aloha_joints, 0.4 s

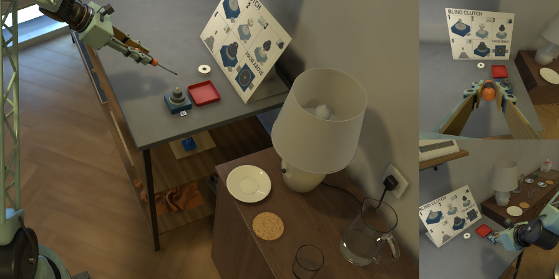R joints -67 41 105 -69 47 -48, 558 668 186, 69 -10 -72, -16 -99 -2, 31. Torso joints 146. Camera 251 -539 1266, 27 56 -78, 92 -39 4
[-1.174, 0.707, 1.829, -1.198, 0.813, -0.839, 0.18, 0.146]

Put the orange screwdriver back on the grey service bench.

[-1.281, 0.865, 1.905, -1.597, 1.025, -0.379, 0.00, 0.146]
